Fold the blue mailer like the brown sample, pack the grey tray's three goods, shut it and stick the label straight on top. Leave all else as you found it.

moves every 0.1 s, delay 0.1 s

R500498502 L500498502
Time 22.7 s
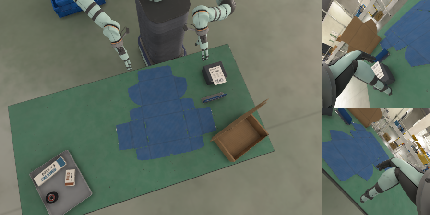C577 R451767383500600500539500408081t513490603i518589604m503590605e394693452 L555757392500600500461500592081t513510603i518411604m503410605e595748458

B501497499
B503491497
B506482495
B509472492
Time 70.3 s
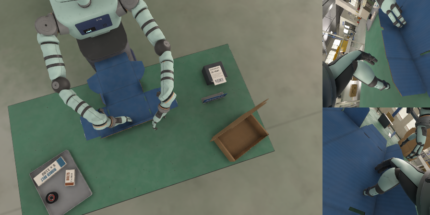C577 R443810303502600499598498519064t513502605i518579606m502578606e366758345 L498795300518596480565504576065t513498605i518421605m503420605e500755397

L495517511503499504500t499504500i500499500m500501500
Rt500498500m501501500 L493506515502498503500t500508499
L491498520502497502500t500507499
L490494523502496502500
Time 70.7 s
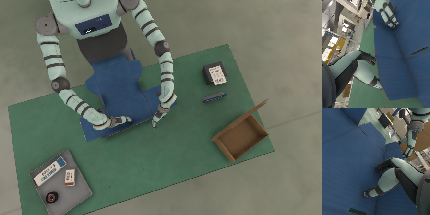C577 R443810303502600500598499519066t513500604i518579606m503577605e365758345 L496801304513598485564503577065t512499604i518422606m504422605e505760402

Rm500501500 L490494522502495502500t501503500
Rm500501500 L487496519502491502500
Rm500501500 L485498516503486503500
Rt500501500 L485499511504484504500t502499501
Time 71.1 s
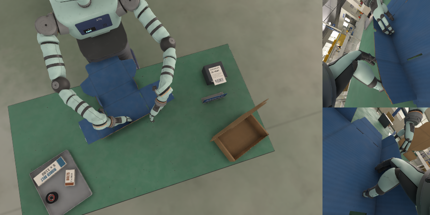C577 R443810303502600500598499519067t513499604i518579606m504578605e365758345 L491800313512599489554503584069t512503604i518421606m504422605e511762409

Rm500502500 L486499506503483504500t502498501
L487499504503483504500t502497501
Rm499503500 L488499502503484504500t502497501e497497495
Rt500501500 L492499501502490502500t502496500
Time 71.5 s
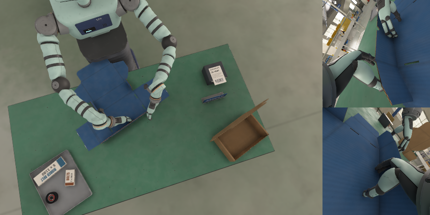C577 R443810303502600500598499519066t513499604i518579606m504578605e366758345 L485800316508600497532501595069t512503604i518421606m504422605e512761409

Lt503496500
L499499501500499500500
hold
hold
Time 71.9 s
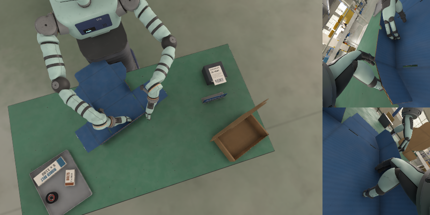C577 R443810303502600499598499519067t513500604i518579606m503578605e366758345 L484800316507600498526500597065t513500604i518421606m504422605e512761409

R499500501 L495499499500493502500t501496500i500501499m500503500
R499502501 L491499498501486504500t500494500i500503499m500505500
L489499497501484504500t500494500i500504500m500505500
R499503501t500502501 L489499497500484504500t500494500i500506500m500505500
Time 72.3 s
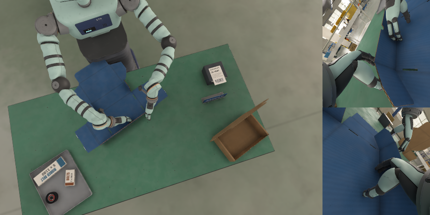C577 R443810303502600499598498519067t512499604i518579606m503579605e366758345 L482799316503600500513500599060t512497604i518424605m504425605e510761408

L491499496500484504500t501494500i500507500m500505500
R499504501m500502501 L493500495500485503500t501494500m500505500
L494500495500486503500t501494500i500506500m500505500
L494500495499487503500t501494500i500505500m500505500
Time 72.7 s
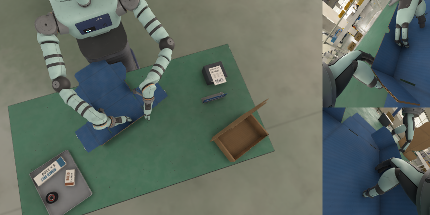C577 R443810303501600499598499519067t512499605i518579606m503579605e366758345 L479799314497600500490500600048t512492604i518431605m504431605e507762405

L495500495499490502500i500505500m500505500
Rt501503500 L495499496499493502500t502495500i500505500m500505500
L496499496499494503500t502501500i500504500m500505500
L496500495499494503500i500504500m500505500
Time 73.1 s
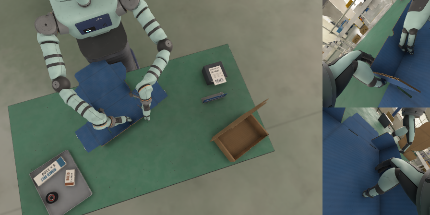C577 R443810303502600499598499519067t513499605i518579606m503579605e366758345 L477800312493600498477500597038t511488604i518437605m504438605e505763404

L496499495500495502500i500504500m500505500
L496499496500496502500t502500501i500504500m500505500
L497499496499497502500i500504500m500505500
Rt501504500 L497499495499498502500i500504500m500505500
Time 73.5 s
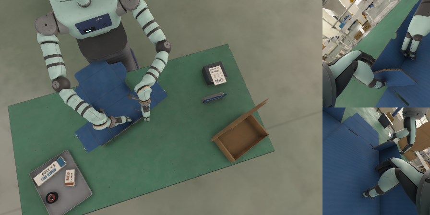C577 R443810303502600499598498519067t513499604i518579606m503579605e366758345 L476800311490599497470499596036t510491604i518442605m504443605e503763402

L497499495499498502500i500504500m500505500
L497499495499498501500i500504500m500505500
L498499497499498501500i500504500m500505500
L499499498i500504500m500505500
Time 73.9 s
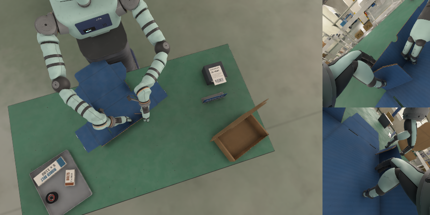C577 R443810303502600499598498519067t513499604i518579606m503579605e366758345 L475800308487599496467500594031t509492604i518447605m504450605e501763401

L500499498500499500500i500504500m500505500
Li500504500m500505500
Rt500504501 L499500499500499500500i500505500m500505500
L499500499500498500500i500505500m500503500
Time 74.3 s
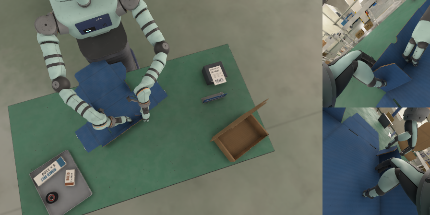C577 R443810303502600499598498519067t513499604i518579606m503579605e366758345 L475800308487599495466500594026t509492605i518451605m504455605e501763401

Rt500505501m500501500 L499500498i500505500
L499500498500499500500t503492500i500501500
Lt504485499i500504498m500503499
L500499500t504479497i499508496m500505497
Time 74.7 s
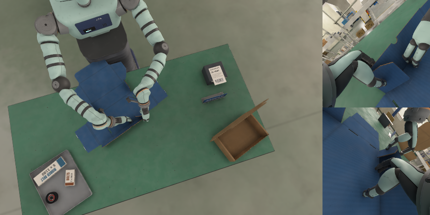C577 R443810303502600499598499519067t513500604i518579606m503579605e366758345 L474800307487599495464500593021t510490605i518456605m504458605e500763400

Rm500500501 Lt504477494i499511494m500506496
Lt502483495
R499500502 Lt502479494i498515494m501508498
R499481502 Lt502478493i498516493m501508497
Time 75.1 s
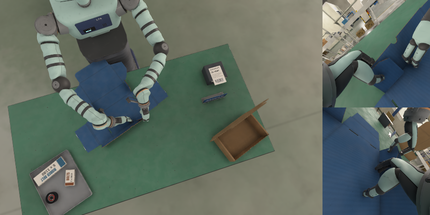C577 R443810303501600499598499519067t513500605i518579606m503580605e366758345 L474801307487599495464500593005t512479603i518459603m503463603e500763400

R499458501t501504500 Lt502476492i497518492
R498446498500502499500t500498500m500499500 Lt502474491
R496450494500504499500t500496500 Lt502473491
R491468481501510499500 Li498514492m500505497
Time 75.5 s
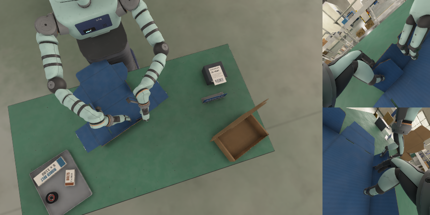C577 R442796303502600499598498518063t513504605i518579606m503579606e363752343 L474800306487599496464499593003t512480604i517463604m504466603e500763400

R487487469501515498500
R485497464500518498500
R485500464500519498500
R485505467500518498500
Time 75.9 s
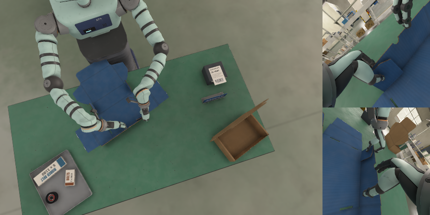C577 R437788289504600500600496494066t513500605i518579606m503579606e363746341 L474800307487599496464499593003t512480604i517463604m504466603e500763400

R487511472499515498500
R492520484499509499500
R496527497499504500500
R497521508499506500500e486512500 L503501500t501473491
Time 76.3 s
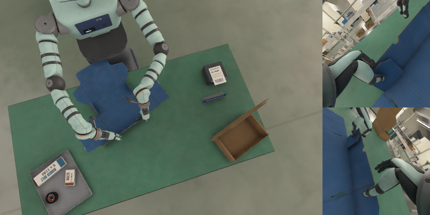C577 R432794278507600499597493476066t513500605i518579606m503579606e365749343 L474800307487599495464499593003t512480604i517463604m504466603e500763400

R497509515499509500500e469507497 L507501498
R497502520500511500500 L508500497
R498501521500512500500 L509500497
R498499520500511500500 L510500497
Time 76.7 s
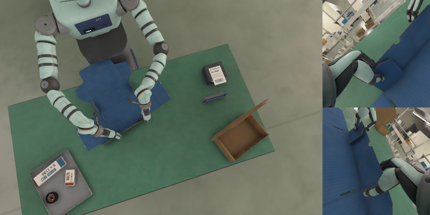C577 R431799283506600497593493465066t513500605i518579606m503579606e354751341 L477800305487599496464499593003t511479604i517463604m504465603e500762400

R498499519501510500500 L509500497i498513493m500507496
R499499512501507500500i500499499 L506501498
Lm500509494
hold
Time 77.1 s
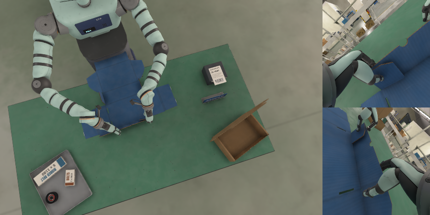C577 R431799290506600497587493451066t513500605i518578605m503579606e346748341 L480800304487599496464499593003t509479604i518463604m504464604e500761399

hold
R501498500i500500501 L500500504t503480494i498509495m500507495
R501497499 L499500506t501493499i499503499m500502499
R501497498 L498501506t500501500i500499500m500499500
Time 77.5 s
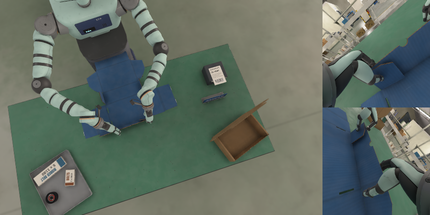C577 R431799290506600497587493451066t513500605i518578605m503579606e346749341 L480800304487599496464499593003t509479604i518463604m504464604e500761399

R501496498 L498500506t500501500i500499500m500499500
R501491498 L499494505t500502500i500498500m500498500
R501485498 L500486503t500502500i500498500m500498500
R501478499 L501477500t501504499i500492500m500493500
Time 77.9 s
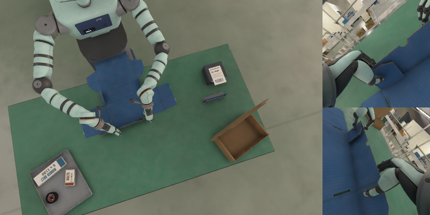C577 R432797288506600497587494452066t513500605i518578606m503579606e347747341 L479798306487599495464500593009t509482604i518460604m504461605e502761400

R500475499 L501471499500501500500t503508500i500480501m500482501
R499476499499498500500 L498472501500507499500t504512499i500476500m500475500
R498481499498497501500 L493479503500514498500t504516500i500478501m500477500
R497487499497496502500 L490487505500517498500t502515500i500482500m500481500
